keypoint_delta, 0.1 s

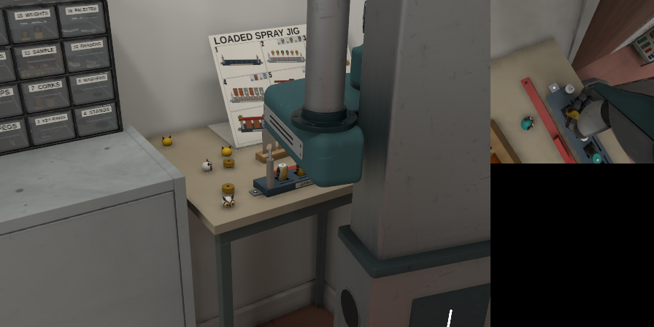R 276 495 1195, -42 76 50, 59 65 -48, 8, tips 17 48 120, 23 70 99, 5 73 105. Base. Camera 551, -1 42 91, 100 2 0

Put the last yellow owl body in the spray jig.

R501501502505508493495497500t501508496i500499500m500499500 B500500500
